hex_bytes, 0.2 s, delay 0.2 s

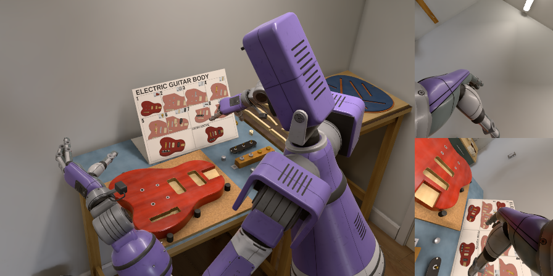R 122 987 1518, -7 86 51, -100 -2 -9, 72, tips 15 -12 123, 16 106 124, 6 43 75, -10 40 66. L -253 708 927, 7 -8 99, 98 21 -5, 96, tips 15 12 123, 21 -106 124, 4 -106 125, -13 -107 122. Base. Camera 1181, 3 58 81, 100 -5 0

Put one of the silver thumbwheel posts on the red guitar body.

8886F18C284EA0D957424800800800800800800800800800800800800800800800800800800000800800800800800800800800800800800800800800800
